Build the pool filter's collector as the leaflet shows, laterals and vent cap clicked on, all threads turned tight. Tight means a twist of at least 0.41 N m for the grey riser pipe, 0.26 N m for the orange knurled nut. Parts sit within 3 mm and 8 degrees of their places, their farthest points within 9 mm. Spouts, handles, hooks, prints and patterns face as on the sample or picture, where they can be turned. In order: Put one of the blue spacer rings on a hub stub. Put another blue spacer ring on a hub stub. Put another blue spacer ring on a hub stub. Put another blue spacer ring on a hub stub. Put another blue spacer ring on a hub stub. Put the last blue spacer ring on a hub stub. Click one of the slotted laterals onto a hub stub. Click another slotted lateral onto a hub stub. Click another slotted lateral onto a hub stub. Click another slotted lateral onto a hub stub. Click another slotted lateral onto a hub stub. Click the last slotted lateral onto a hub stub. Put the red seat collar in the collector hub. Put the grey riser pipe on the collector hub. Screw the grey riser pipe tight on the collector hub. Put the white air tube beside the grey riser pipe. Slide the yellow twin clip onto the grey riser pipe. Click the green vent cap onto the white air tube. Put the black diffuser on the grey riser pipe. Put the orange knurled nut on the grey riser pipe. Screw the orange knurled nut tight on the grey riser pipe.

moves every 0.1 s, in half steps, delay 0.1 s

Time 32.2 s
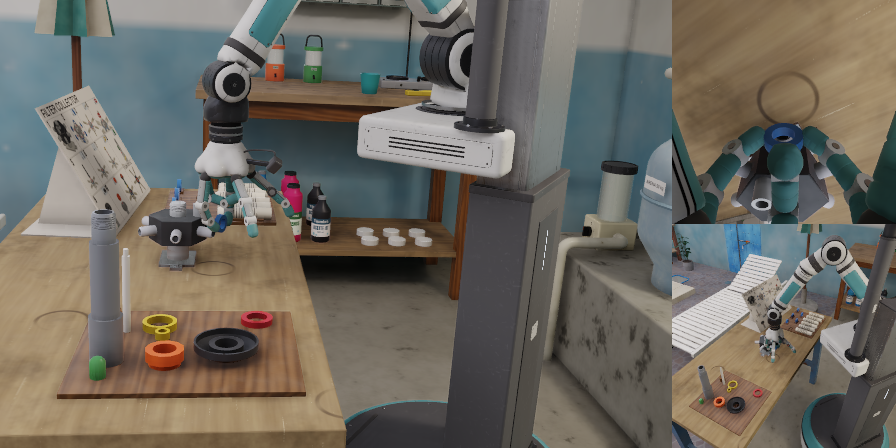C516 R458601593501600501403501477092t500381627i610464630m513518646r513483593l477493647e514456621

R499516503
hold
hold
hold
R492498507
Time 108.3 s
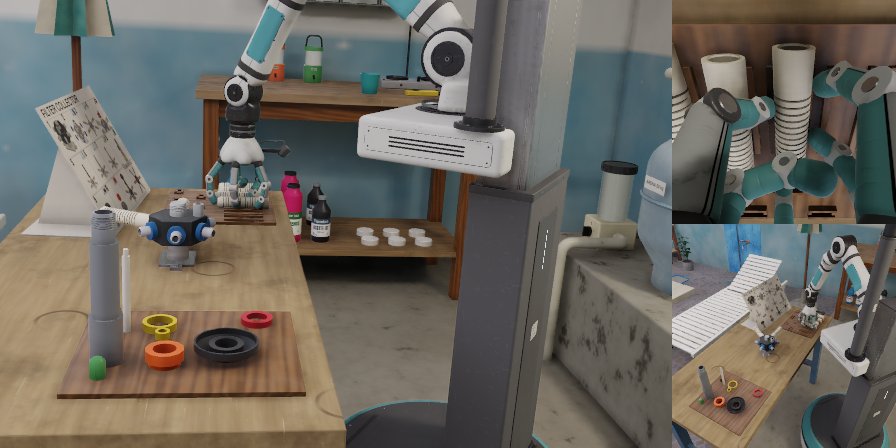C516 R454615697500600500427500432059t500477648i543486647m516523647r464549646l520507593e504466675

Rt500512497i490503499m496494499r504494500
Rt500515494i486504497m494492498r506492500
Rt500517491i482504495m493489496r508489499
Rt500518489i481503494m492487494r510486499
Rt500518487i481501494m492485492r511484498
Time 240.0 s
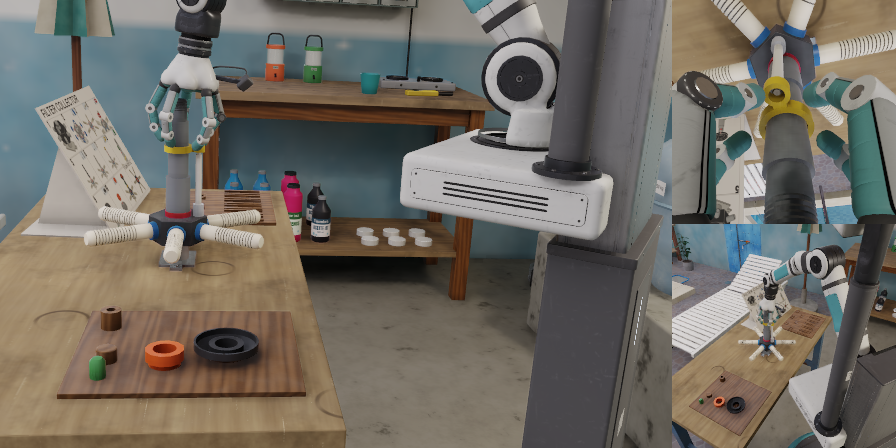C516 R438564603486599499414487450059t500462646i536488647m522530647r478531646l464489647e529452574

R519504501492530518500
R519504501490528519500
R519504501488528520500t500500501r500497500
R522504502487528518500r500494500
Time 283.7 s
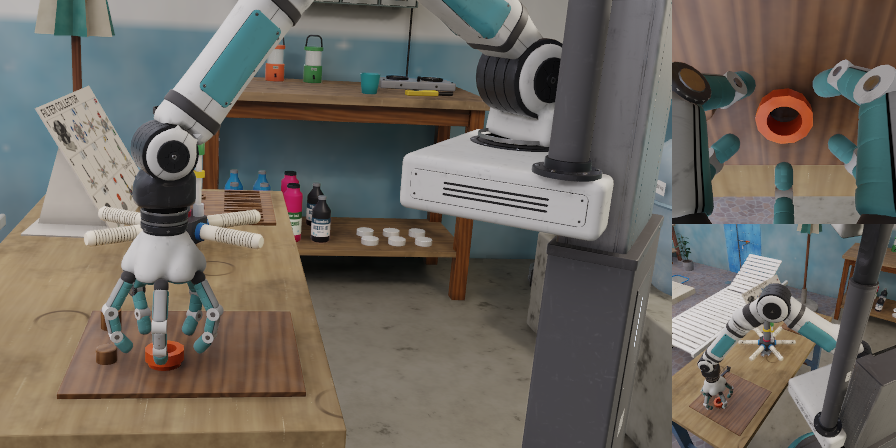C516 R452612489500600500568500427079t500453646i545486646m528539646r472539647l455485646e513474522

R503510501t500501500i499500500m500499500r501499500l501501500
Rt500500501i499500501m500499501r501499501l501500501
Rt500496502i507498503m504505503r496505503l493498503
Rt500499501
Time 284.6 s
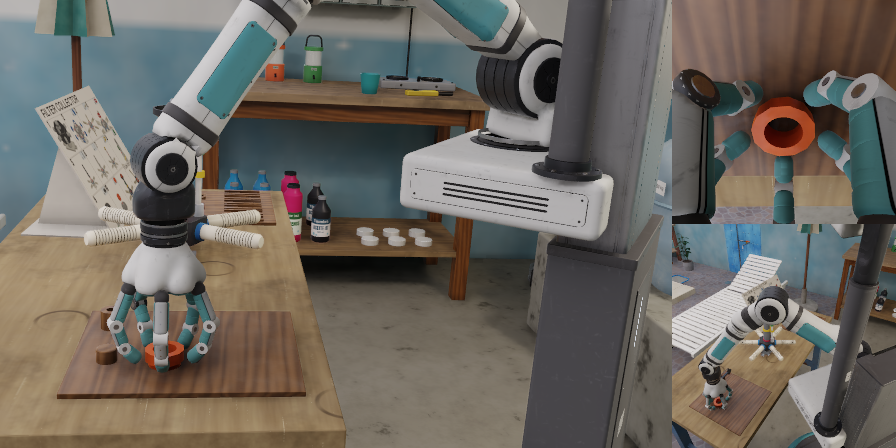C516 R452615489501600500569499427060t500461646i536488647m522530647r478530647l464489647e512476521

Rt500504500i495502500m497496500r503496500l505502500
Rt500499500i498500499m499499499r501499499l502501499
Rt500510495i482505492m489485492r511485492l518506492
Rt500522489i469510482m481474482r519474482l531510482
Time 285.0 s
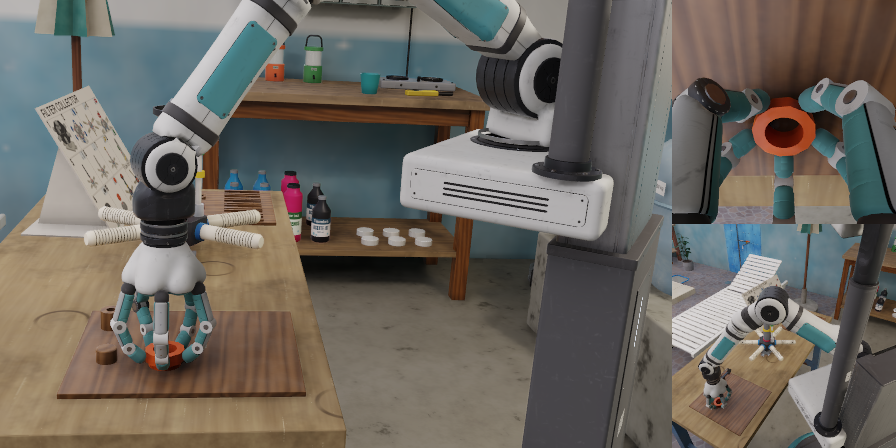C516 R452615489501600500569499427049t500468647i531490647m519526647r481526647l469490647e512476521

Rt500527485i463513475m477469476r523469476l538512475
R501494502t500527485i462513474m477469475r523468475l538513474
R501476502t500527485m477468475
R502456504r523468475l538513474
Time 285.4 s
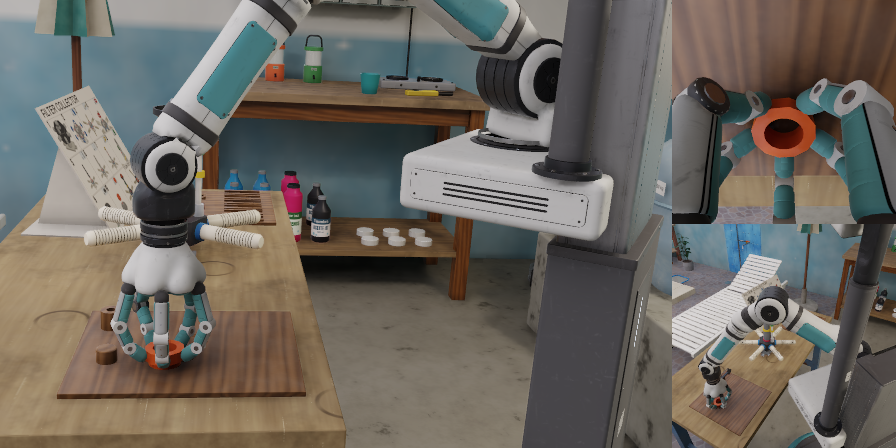C516 R452615489501600500569499427044t500470645i529490646m517524645r483524646l471490646e512476522

R500436521i462513474r523467474
R496424543500498500500
R492416566500494500500
R492416582500494500500
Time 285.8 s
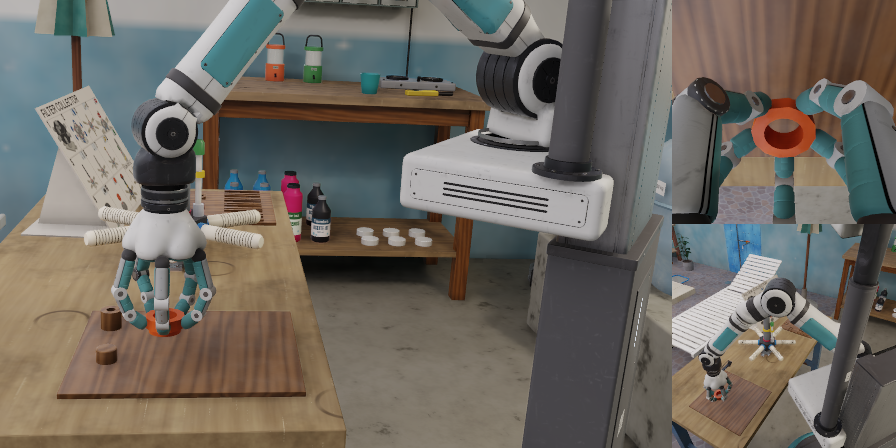C516 R451602494500600499569499428044t500470645i529490646m517524645r483524646l471490646e516467526

R489414590500494500500
R489414590502492499500
R489414588502492499500i463514475m478468475r522468475l538514474
R489414590500494500500
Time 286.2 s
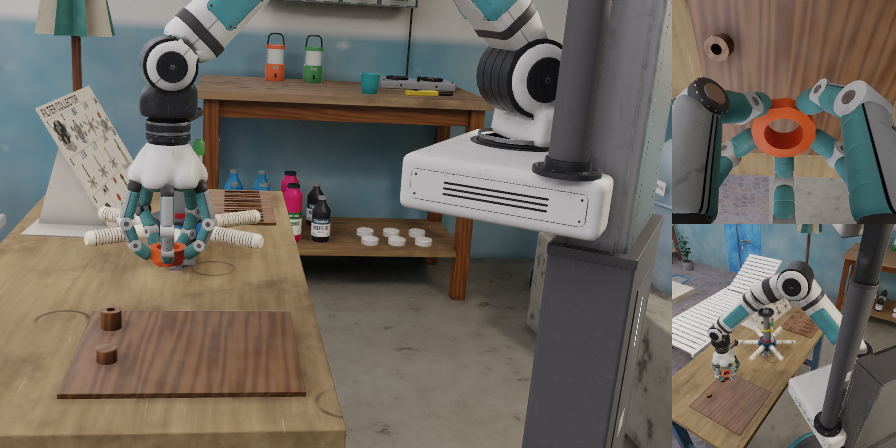C516 R449584512500600499573499431044t500470645i529490646m517524645r483524646l471490646e523456538

R489414590501494502500
R489416590503492501500
R489418593502492499500
R488422595500494500500
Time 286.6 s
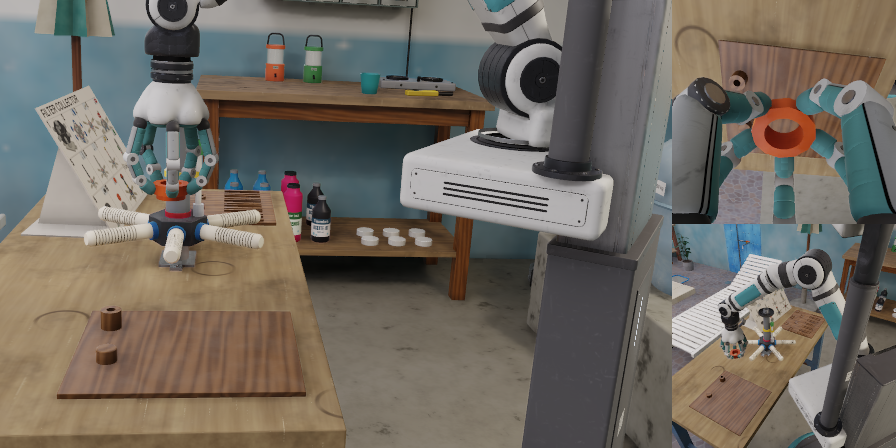C516 R446566532500600500576500435044t500470645i529490646m517524645r483524646l471491646e531449548

R486430601500494500500
R487438607502492499500
R488448611502492499500
R486456612501494502500
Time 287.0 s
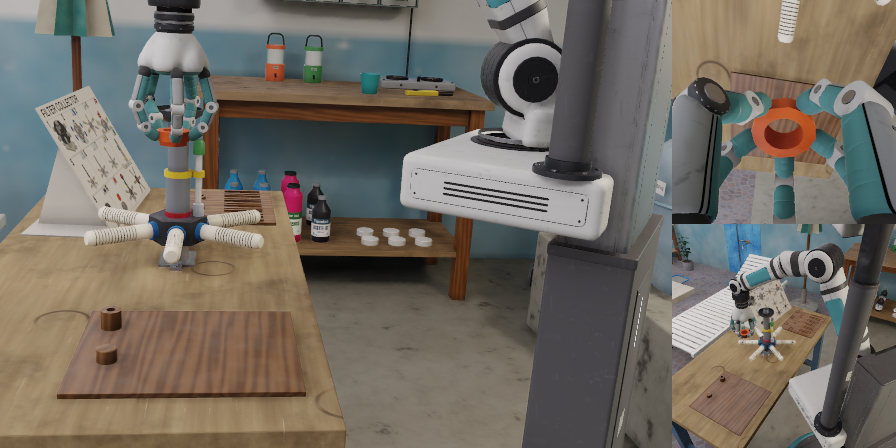C516 R443551554500600499580500440044t500470645i529490646m517524645r483524646l471491646e536446556

R485460615501494502500
R486460617502494499500
R487462614502494499500
R487464610501492502500
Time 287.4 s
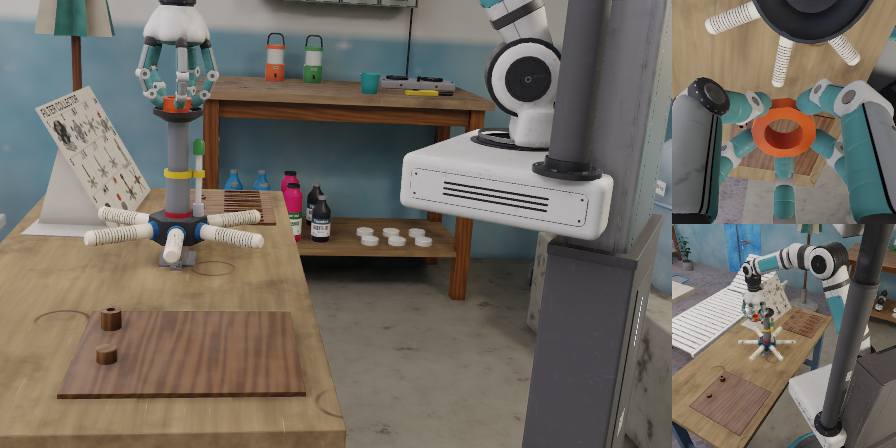C516 R439542579500600499583500444044t500470645i529490646m517524645r483524646l471491646e535447563

R488472595501494502500
R492484577502496499500
R496502548i463515475m478467475r522467475l537515474
R499514523501498502500
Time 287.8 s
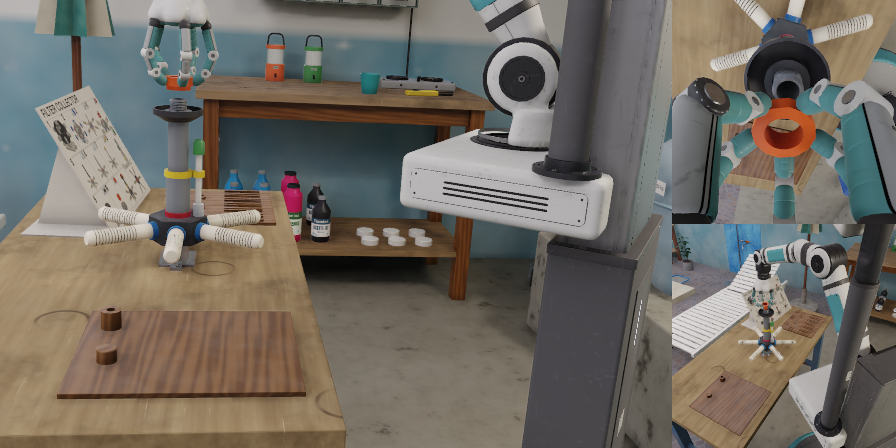C516 R436536599500600499585500447044t500470645i529490646m517524645r483524646l471491646e531450571

R502512508
hold
hold
hold
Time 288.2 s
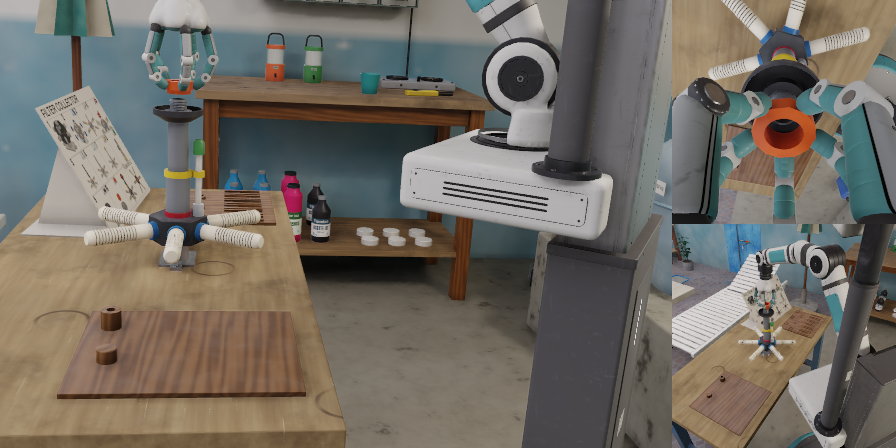C516 R435539602499600500585500448044t500470645i529490646m517524645r483524646l471491646e530451572

R503506501
R503514501
R503518501
R503518501
R503516501500504500500
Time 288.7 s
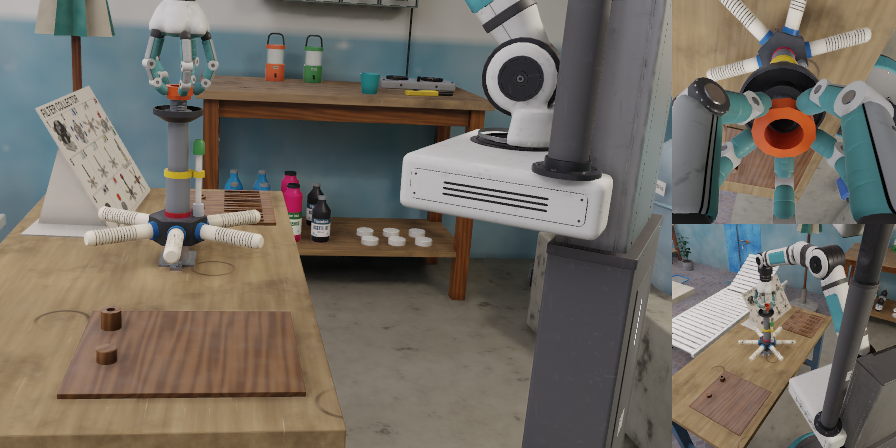C516 R435542602500600500585500448044t500470645i529490646m517524645r483524646l471491646e529451572

R503514501500512500500
R503508501500534500500
R503504501500554500500
R503504501500554500500
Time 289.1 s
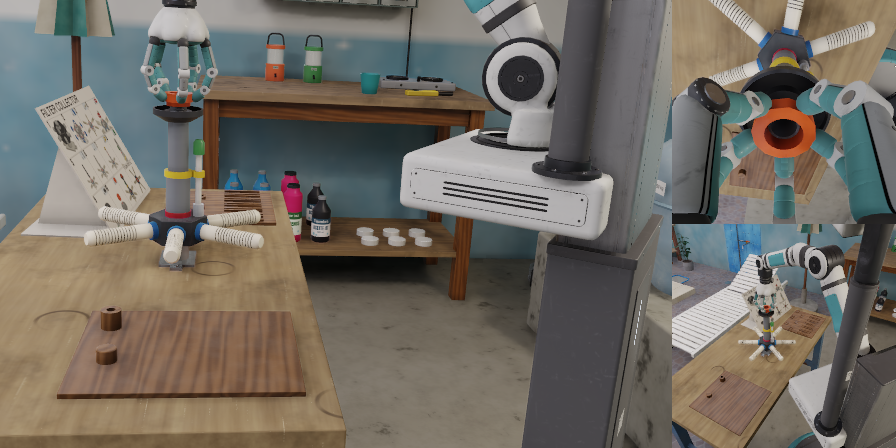C516 R435544602499600500579500438044t500470645i529490646m517524645r483524646l471491646e529452572

R503504501500544500500
R503504501500538500500t500526486i464516475m479467475r521467475
R503504501500536500500
R503504501500534500500
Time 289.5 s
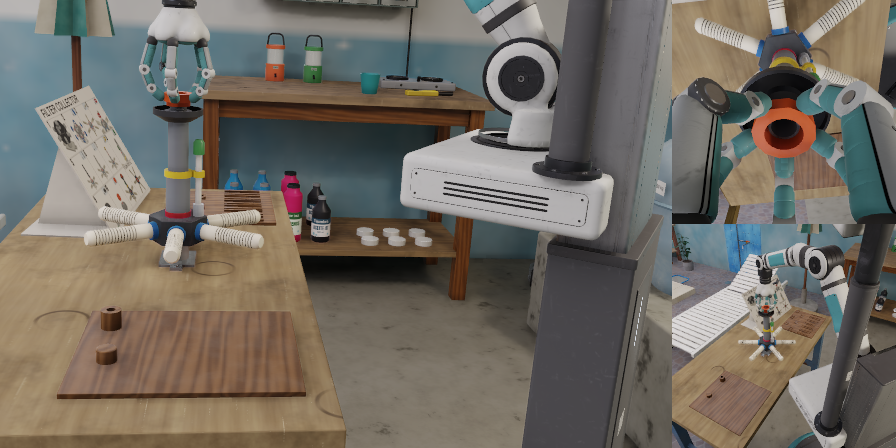C516 R435544602500600500553500415044t500470645i529490646m517524645r483524646l471491646e528452572

R503504501500534500500
R503504501500552500500
R503504501500580500500
R504504500500598500500
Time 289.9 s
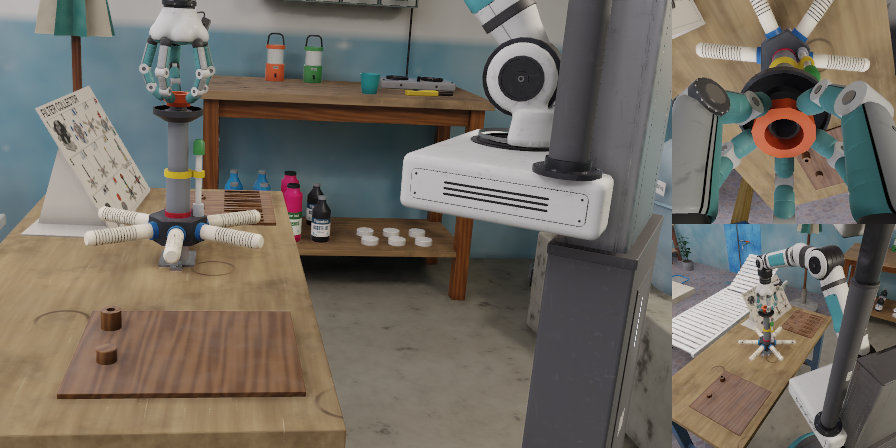C516 R435544602500600500525500403044t500470645i529491646m517524645r483524646l471491646e528452572

R504504500500604500500
R503504501500604500500
R503504501500604500500
R503504501500602500500
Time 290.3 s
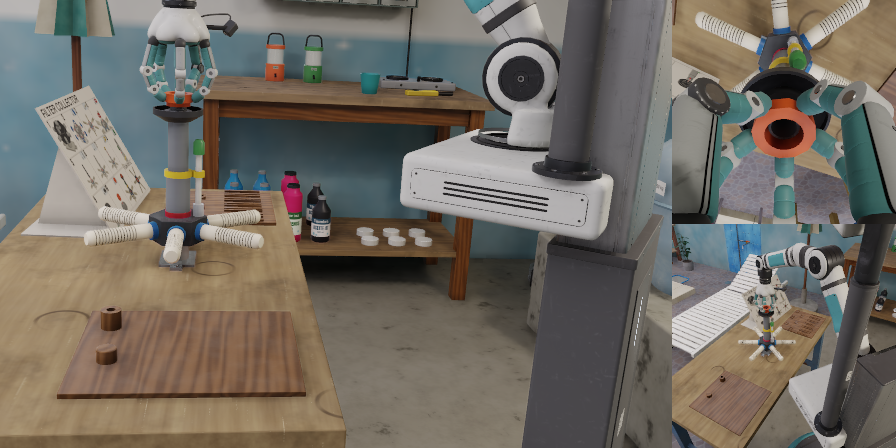C516 R435544602500600500453500412044t500470645i529491646m517524645r483524646l471491646e528452572

R503504501500580500500
R503504501500552500500
R503504501500538500500t500525486l536516474
R503504501500536500500
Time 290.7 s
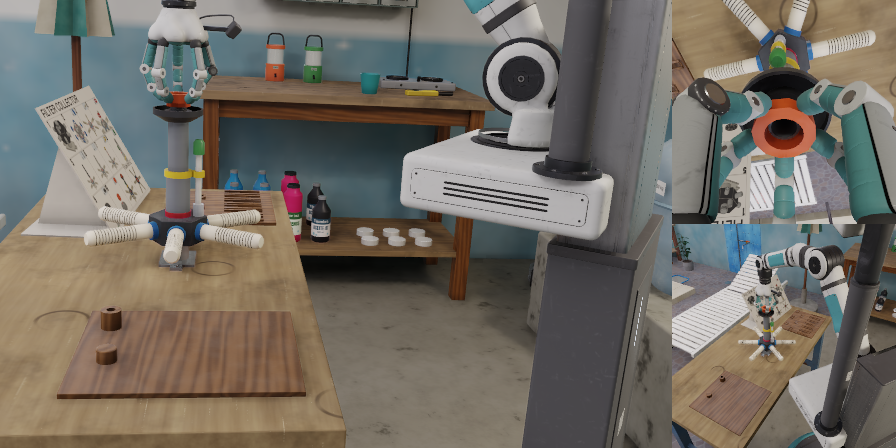C516 R435544602500600501412500453044t500470645i529491646m517524645r483524646l471491646e528452572

R503504501500536500500
R503504501500536500500
R503504501500546500500t500526486r521466474l537516474
R503504501500572500500
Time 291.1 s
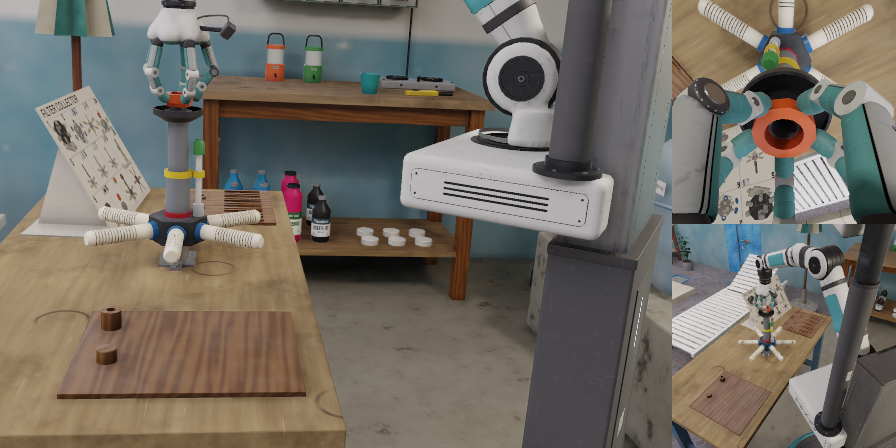C516 R435544602500600501403500477044t500470645i529491646m518524645r483524646l471491646e528452572

R503504501500588500500
R503504501500572500500
R503504501500550500500
R503504501500538500500
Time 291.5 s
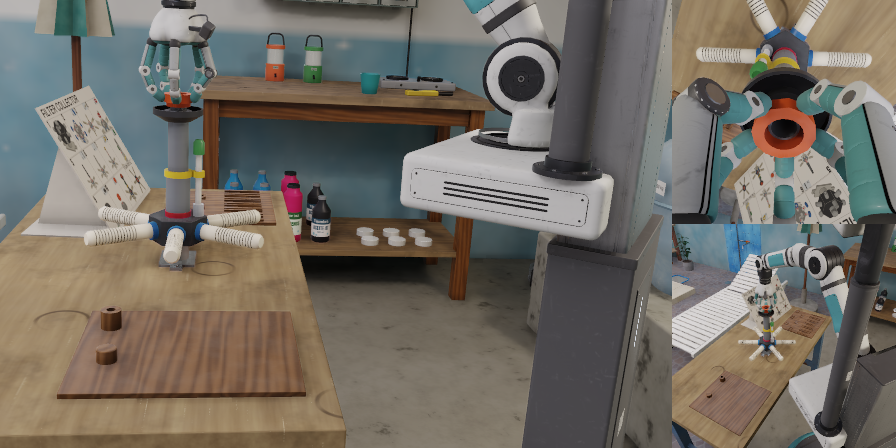C516 R435544602500600501405500530044t500470645i529491646m517524645r483524646l471491646e528452572

R503504501500536500500
R503504501500536500500
R503504501500536500500
R503504501500536500500
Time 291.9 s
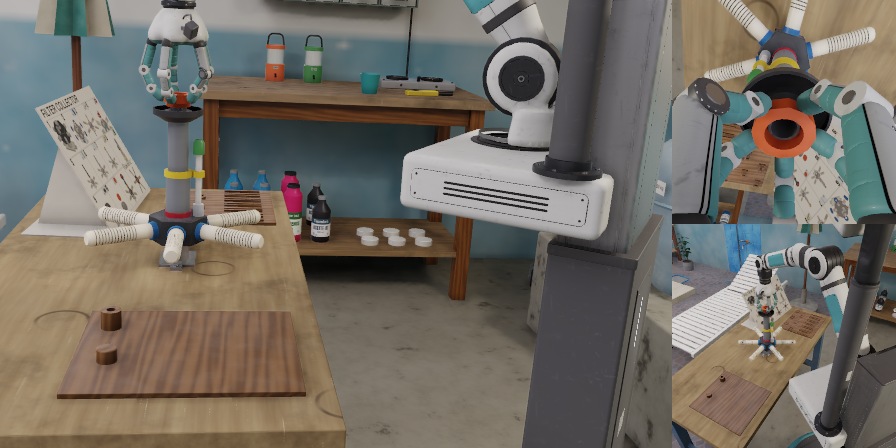C516 R435544602500600500416500555044t500470645i529491646m517524645r483524646l471491646e528452572

R503504501500536500500
R503504501500534500500
R503504501500534500500
R503504501500536500500
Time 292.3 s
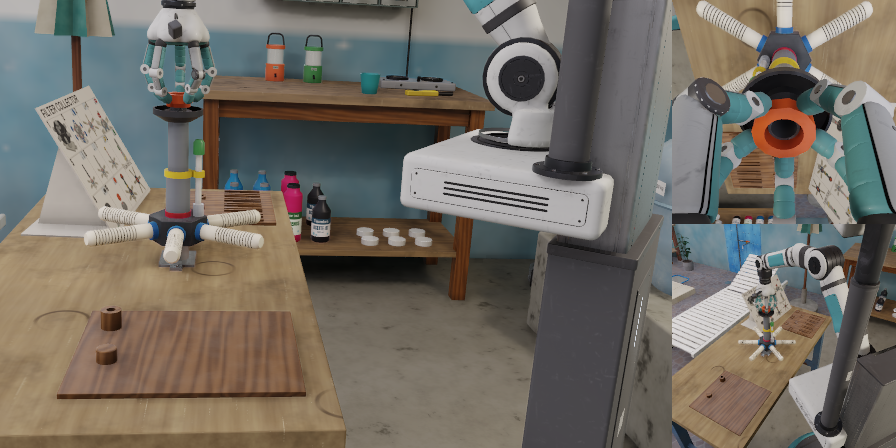C516 R435544602500600500433500575044t500470645i529491646m517524645r483524646l471491646e528452572

R503504501500536500500i464517475r520466474
R503504501500542500500
R503504501500568500500
R503504501500592500500
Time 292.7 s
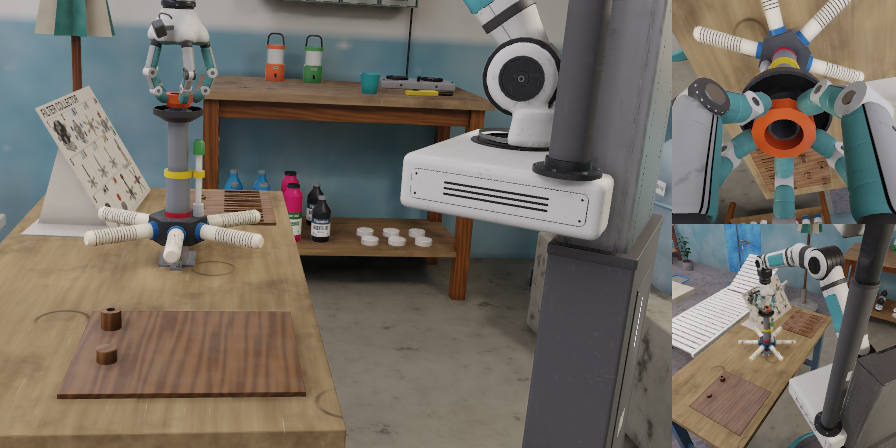C516 R435544602500600500457500590044t500471645i529491646m517524645r482524646l471491646e528452572

R503504501500602500500
R501504502500604500500
R503504501500586500500
R503504501500558500500
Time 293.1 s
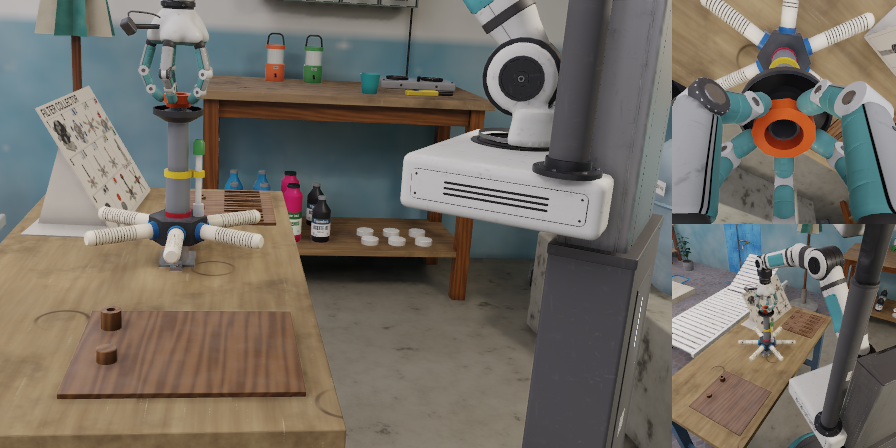C516 R435545602501600500527500596044t500471645i529491646m517524645r482524646l471491646e528452572

R503504501500540500500
R503504501500536500500
R503504501500536500500
R503504501500536500500
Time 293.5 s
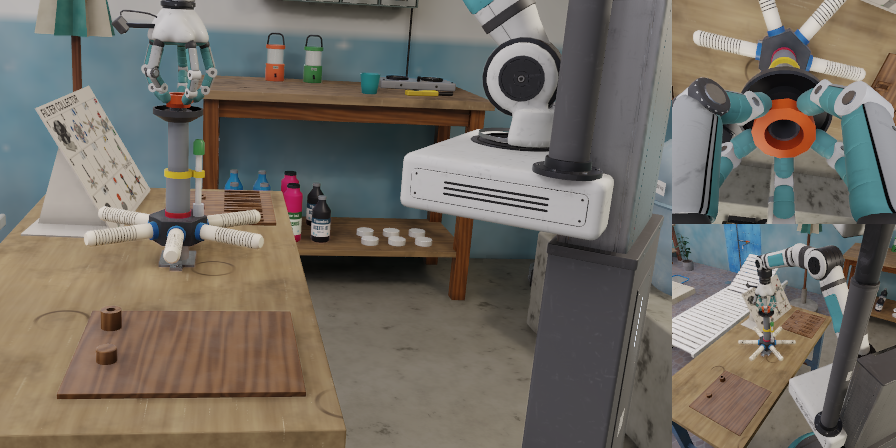C516 R435545602501600500559500581044t500471645i529491646m517524645r482524646l471491646e528452572

R503504501500536500500
R503504501500536500500
R503504501500536500500
R503504501500536500500
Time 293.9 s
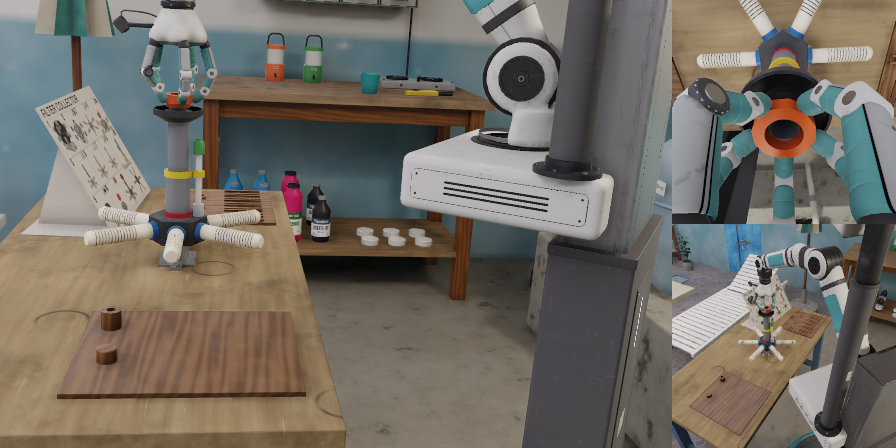C516 R435545602501600500578499563044t500471645i529491646m517525645r482524646l471491646e528452573

R503504501500536500500t500525487i465517476r521466475
R503504501500536500500
R503504501500538500500
R503504501500550500500
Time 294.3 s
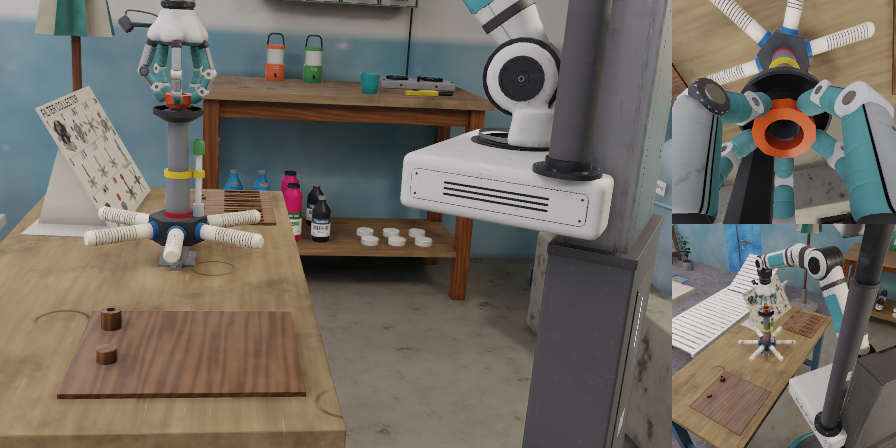C516 R435545602501600500592499540044t500471645i529491646m517525645r482524646l471491646e528452573

R503504501500562500500
R503504501501550502500t500524487i465516476m480467475l536517474
R503504501501528502500
R503504501500514500500
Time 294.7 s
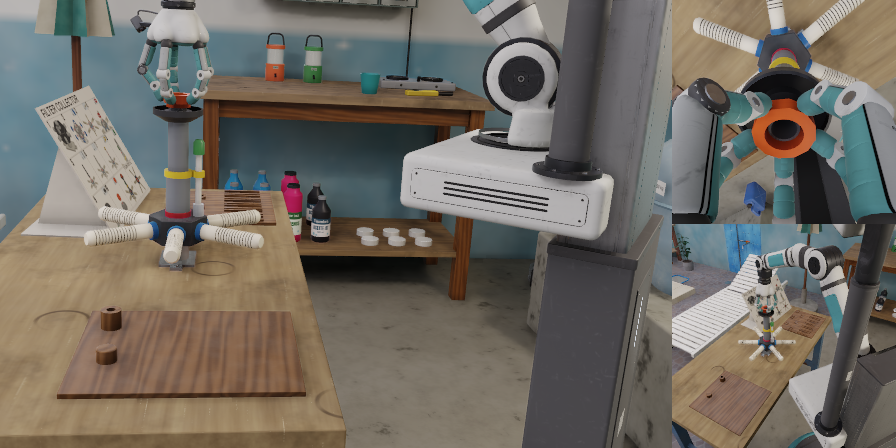C516 R435545602500600500600500504044t500471645i529491646m517525645r482524646l471491646e528452572

R503504501500510500500
R503504501500512500500
R503504501500510500500
R503504501500506500500
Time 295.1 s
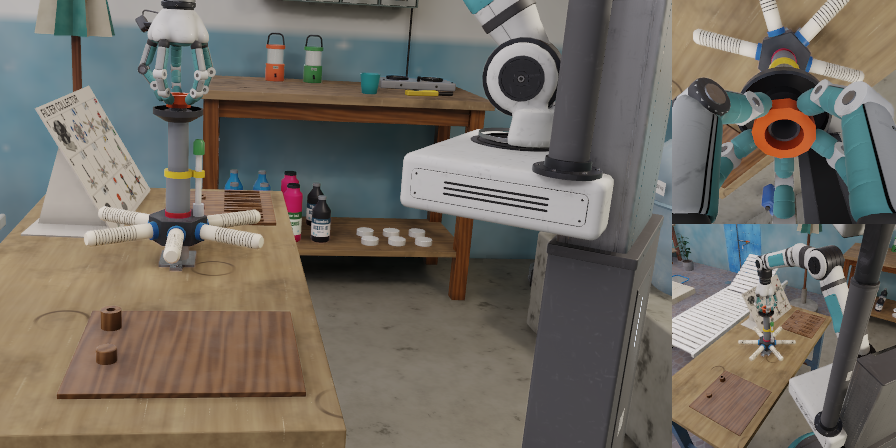C516 R435545602500600500600500494044t500471645i529491646m517525645r483525646l471491646e528452572

hold
hold
R503498501
hold
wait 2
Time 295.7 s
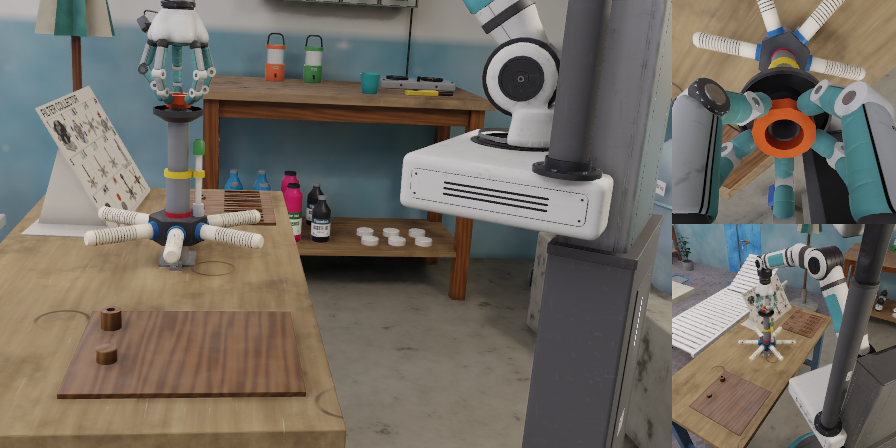C516 R435545602500600500600500491044t500471645i529491646m517525646r482525646l471491646e528452572

R503502501t500516493i475511487m486476486r514476486l526511486
R503504501t500504499i494503498m496494498r504494498l507503498
Rt500499500i500500501m500500501r500500501l500500501
R503506501500498500500i501500500m500501500r499500500l499500500
Rt500499499r500500499
R504506503500494500500i500500499m500500499r500500499l500500499
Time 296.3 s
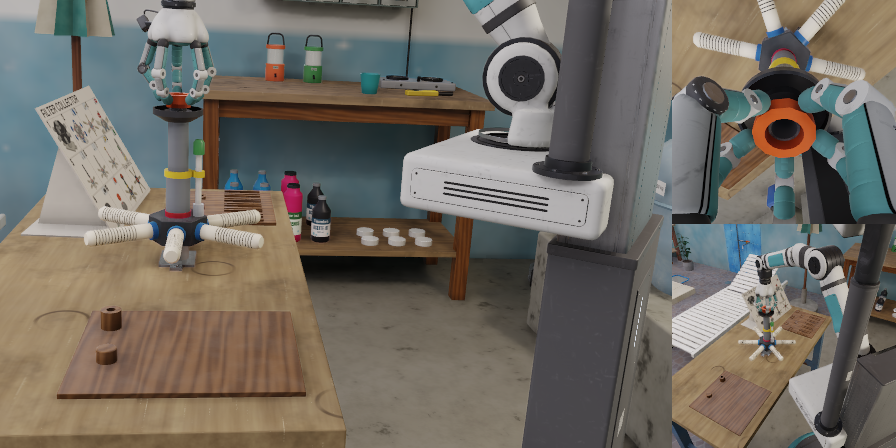C516 R435545602500600500600500492048t500469645i531490647m518527646r481526647l469490647e528452572

R503504501500480500500t500497500i503499500m502502500r498502500l497499500
R503502501500460500500t500492501i508497500m506506500r495506500l492498500
R503502501500432500500t500491501i508497500m507507500r494507500l491497500
R504496500498408501500t500495501i505498500m504505500r496505500l495498500
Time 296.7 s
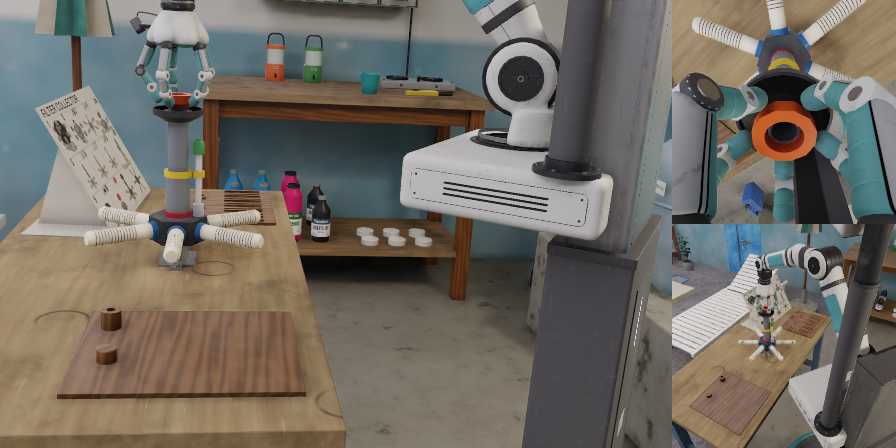C516 R435545602500600500599499514057t500463646i535489646m521530646r478530646l465489646e528453573

R504496500498398501500m501502500
R503496501500394500500r500500501
R503498501500394500500
R503498501500394500500t500499500
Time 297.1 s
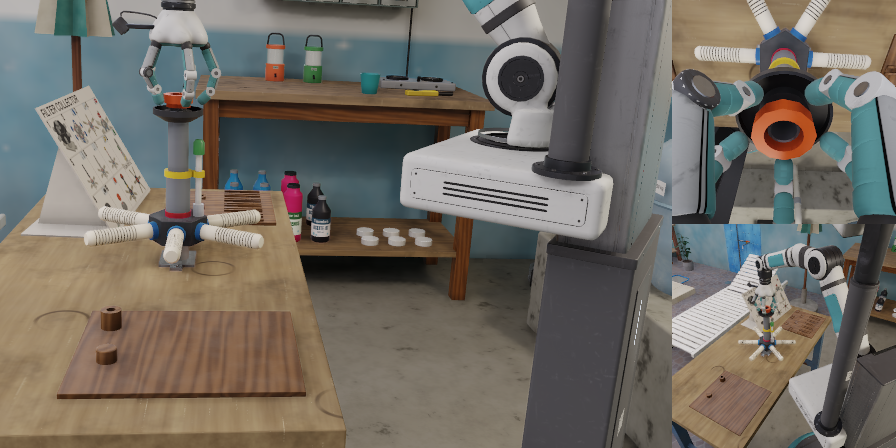C516 R435545602500600500561500579065t500460646i538488646m524533646r476533646l461487646e528452573

R504498503500394500500
R503498501500394500500
R503498501498394501500
R503498501498394501500
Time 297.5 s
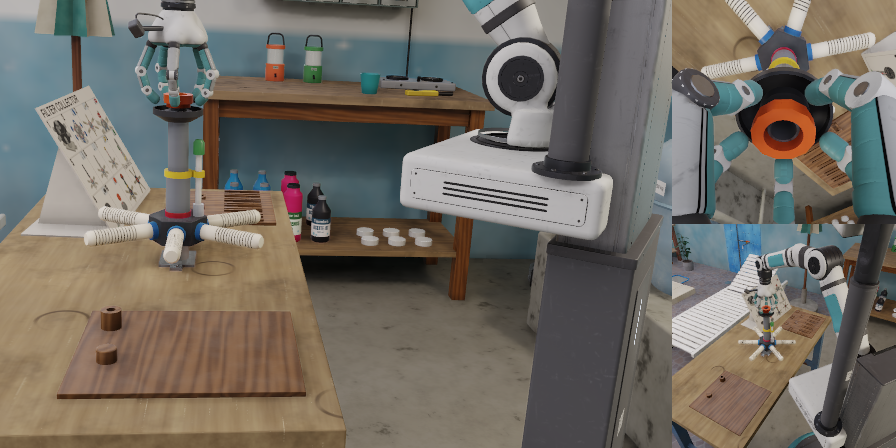C516 R435545602500600500486500599066t500459646i538488646m524533646r476533647l461487646e528452572

R503498501500394500500
R503498501500394500500
R503498501500394500500
R503498501500394500500
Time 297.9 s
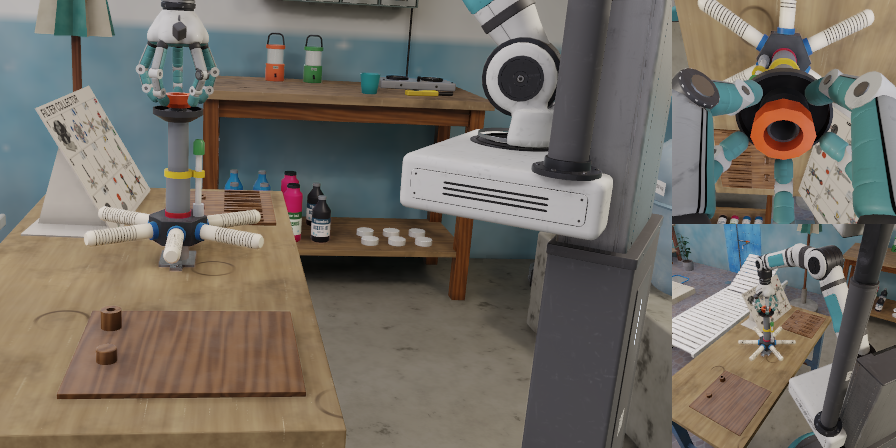C516 R435545602500600500420500560066t500459646i538488646m524533646r476533647l461487646e528452572

R503498501500394500500
R503498501500394500500
R503498501500394500500
R504498500500394500500
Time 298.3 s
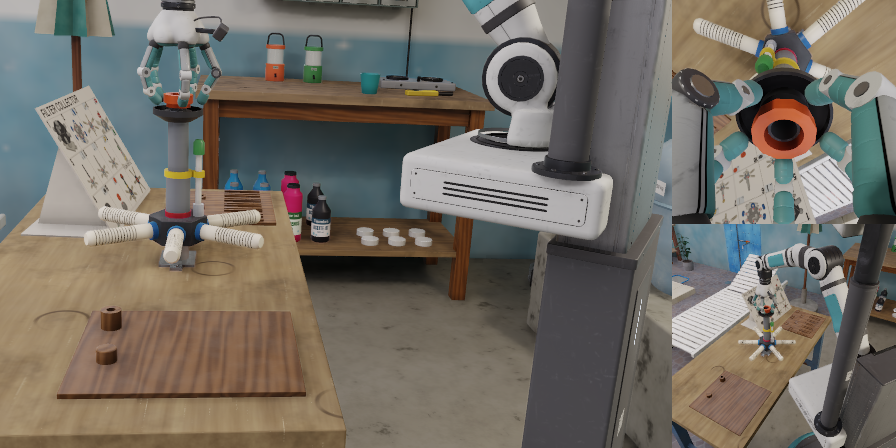C516 R435545602500600500401500484066t500459646i538488646m524533646r476533647l461487646e528452572

R504498500500394500500
R503498501500394500500
R503498501500394500500
R503498501500394500500
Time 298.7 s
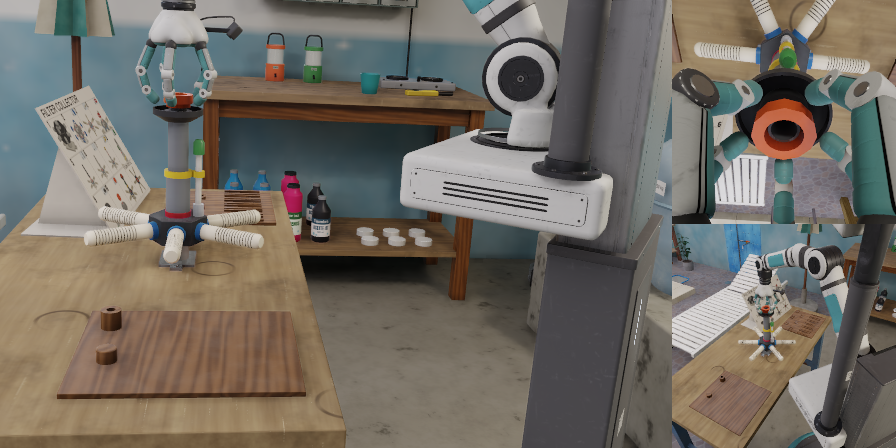C516 R435545602500600500442500418066t500459646i538488646m524533646r476533647l461487646e528452572

R503498501500394500500
R503498501500394500500
R503498501500396500500
R503498501498396501500
